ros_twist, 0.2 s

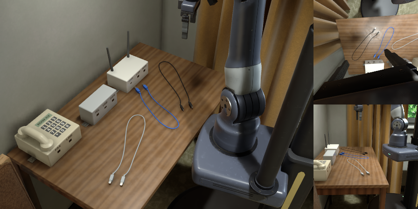R 318 -315 1105, 0 0 -100, 0 100 0, 110. Camera 64 867 1842, 22 -69 -69, -95 -32 2

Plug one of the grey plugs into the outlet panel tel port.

twist: {linear: {x: 0.000, y: 0.000, z: 0.000}, angular: {x: 0.00, y: 0.00, z: 0.00}}
gripper: {position: 0.103}
